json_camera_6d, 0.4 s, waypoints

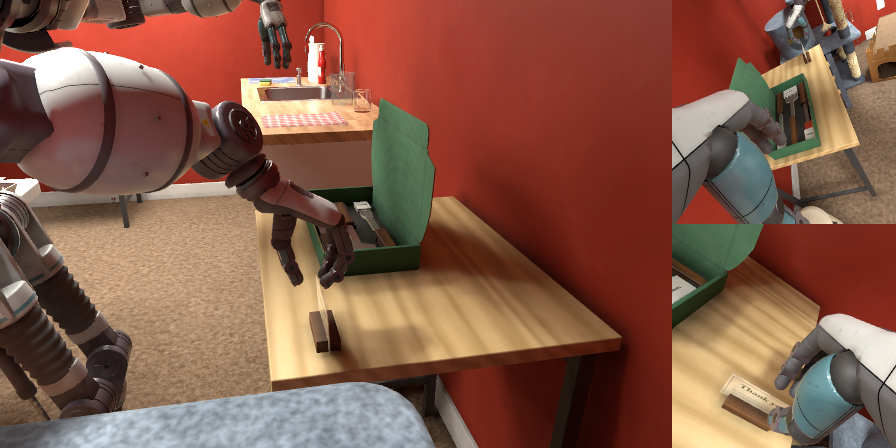R -40 77 791, 1 92 39, 98 -8 16, 23, tips 22 36 153, 30 80 155, 6 80 155. L -183 -483 1480, 1 92 38, -43 -34 84, 93, tips 22 -1 153, 30 -115 155, 5 -115 155. Base. Camera 502, -1 -92 -38
{"right": {"position": [-0.040, 0.077, 0.791], "rotation": [-0.181, -0.380, 0.907, 0.983, -0.075, 0.165], "gripper": 0.023, "thumb": [0.022, 0.036, 0.153], "index": [0.030, 0.080, 0.155], "middle": [0.006, 0.080, 0.155]}, "left": {"position": [-0.183, -0.483, 1.480], "rotation": [-0.904, 0.172, -0.391, -0.427, -0.344, 0.836], "gripper": 0.093, "thumb": [0.022, -0.001, 0.153], "index": [0.030, -0.115, 0.155], "middle": [0.005, -0.115, 0.155]}, "base": [0.000, 0.000, 0.000]}

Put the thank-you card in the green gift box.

{"right": {"position": [-0.026, 0.114, 0.822], "rotation": [-0.180, -0.378, 0.908, 0.984, -0.075, 0.163], "gripper": 0.023, "thumb": [0.022, 0.036, 0.153], "index": [0.030, 0.080, 0.155], "middle": [0.006, 0.080, 0.155]}, "left": {"position": [-0.183, -0.482, 1.480], "rotation": [-0.904, 0.172, -0.391, -0.427, -0.344, 0.836], "gripper": 0.093, "thumb": [0.022, -0.001, 0.153], "index": [0.030, -0.114, 0.155], "middle": [0.006, -0.115, 0.154]}, "base": [0.000, 0.000, 0.000]}
